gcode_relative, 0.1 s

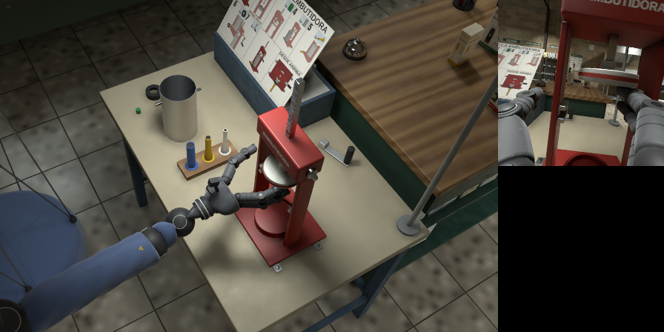R 956 -161 234, 84 51 21, 50 -86 8, 132, tips 0 -80 177, 15 71 179, -15 79 178. Base. Camera 846 -967 1387, 5 58 -81, 100 0 5

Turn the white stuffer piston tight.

G91 G1 X8.9 Y17.9 Z0.2 A0.0 B0.0 C0.0 S139.7
M100 (index) 0.0 1.8 -0.4
M100 (base) -0.1 0.0 -0.1
